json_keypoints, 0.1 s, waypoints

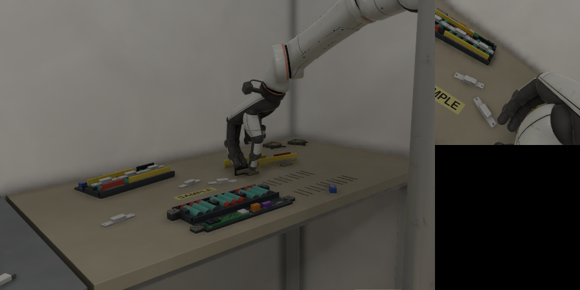R 607 362 863, -2 0 -100, 76 65 -2, 29, tips 22 41 177, 34 92 179, 9 92 178, -14 57 94, -30 56 84. Base. Camera -518 355 1149, 98 7 -21, 7 -100 -3
{"arm": {"points": [609.9, 361.7, 983.4, 588.6, 345.6, 863.8, 626.2, 377.6, 863.0], "thumb": [21.8, 40.9, 176.9], "index": [33.7, 91.8, 178.6], "middle": [8.6, 91.6, 178.0], "ring": [-14.0, 56.8, 94.1], "little": [-30.4, 55.6, 84.4]}, "base": [0.0, 0.0, 0.000]}

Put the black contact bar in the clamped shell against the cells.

{"arm": {"points": [676.9, 375.3, 983.4, 658.0, 359.8, 863.3, 695.2, 392.5, 863.5], "thumb": [21.9, 41.0, 176.9], "index": [33.6, 91.7, 178.6], "middle": [8.6, 91.5, 178.1], "ring": [-14.0, 56.6, 94.0], "little": [-30.0, 55.7, 84.5]}, "base": [0.1, -0.1, 0.000]}
